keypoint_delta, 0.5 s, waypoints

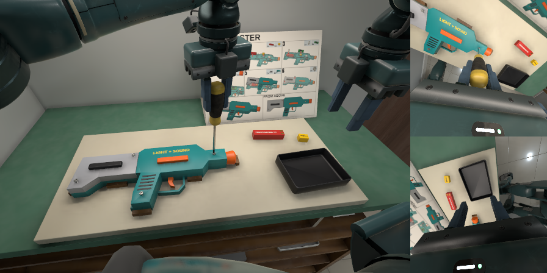R 277 237 316, 1 100 0, 12 0 -99, 52. L 22 233 353, 1 100 1, 93 -1 37, 29. Base. Head -19 43. Camera 459, 0 68 73, 100 0 0

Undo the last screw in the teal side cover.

R500500500 L501500502468501466530500532 B500500500
